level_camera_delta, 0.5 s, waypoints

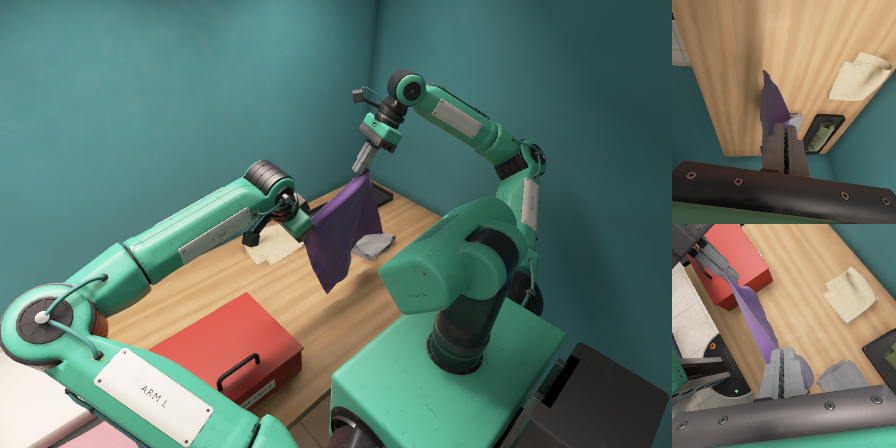R 72 466 834, -45 86 -22, -34 5 94, 3. L -62 559 687, 21 88 43, -67 -18 72, 2. Base. Camera 841, 2 61 79, 100 -3 0

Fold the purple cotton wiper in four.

R507513506490532494501 L492478501494496514501 B500500500
